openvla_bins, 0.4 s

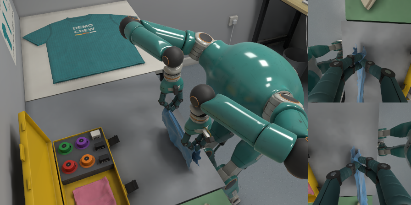R 65 16 1088, 0 72 69, 94 -24 25, 0, tips 0 -7 145, 12 4 146, -12 3 146. L 141 150 952, 1 72 70, -93 25 -25, 0, tips 0 10 145, 12 -2 146, -12 0 146. Base. Camera 1689, 0 -72 -70

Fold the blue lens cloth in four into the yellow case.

112 141 132 135 140 116 0 128 128 128 128 128 128 128 128 128 112 140 132 133 138 118 0 128 128 128 128 128 128 128 128 128 128 128 128
